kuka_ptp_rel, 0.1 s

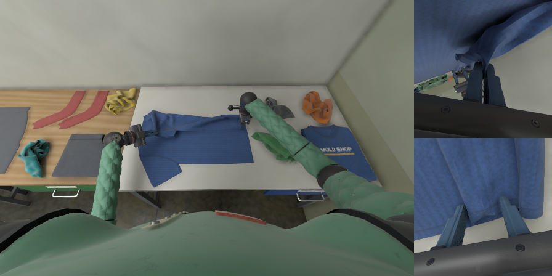R joints 27 29 -42 90 38 -92 -55, 742 -214 839, 1 -1 -100, 100 0 1, 47. L joints -9 15 9 106 70 -66 77, 643 293 901, 55 -69 -47, 80 26 55, 4. Torso joints 931. Base. Head 0 58. Camera 129 0 1675, 52 0 -85, 0 -100 0

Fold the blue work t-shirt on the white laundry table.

R: GRIP(37.4)
L: GRIP(5.4)
